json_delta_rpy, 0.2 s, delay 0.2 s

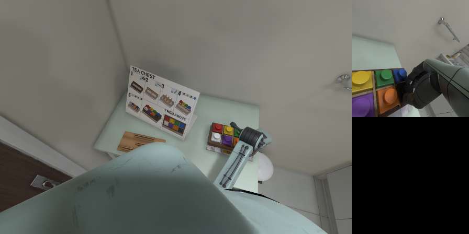R 577 196 88, 3 1 -100, 100 -1 3, 25, tips 19 33 149, 31 78 150, 8 77 150, -13 52 68. Base. Head 62 57. Camera 63 62 893, 26 48 -84, 88 -47 0

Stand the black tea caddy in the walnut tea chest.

{"arm": {"position": {"x": 0.0, "y": 0.1, "z": -0.6}, "grip": 0.21, "thumb": {"thumb_x": -0.9, "thumb_y": -8.9, "thumb_z": 1.9}, "index": {"index_x": 1.0, "index_y": 5.6, "index_z": 1.5}, "middle": {"middle_x": 0.1, "middle_y": 3.0, "middle_z": 1.1}}}
